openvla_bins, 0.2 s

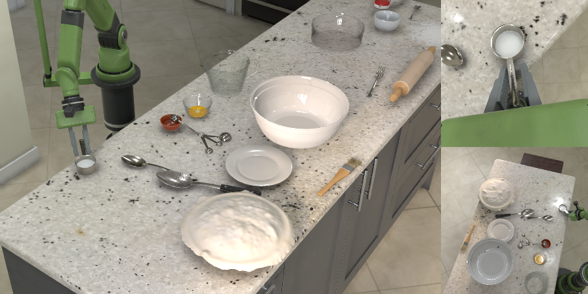R -397 25 1938, 17 98 5, -94 18 -27, 23. Camera 1204, 2 -80 -60

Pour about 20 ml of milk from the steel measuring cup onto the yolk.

128 128 128 128 128 128 57
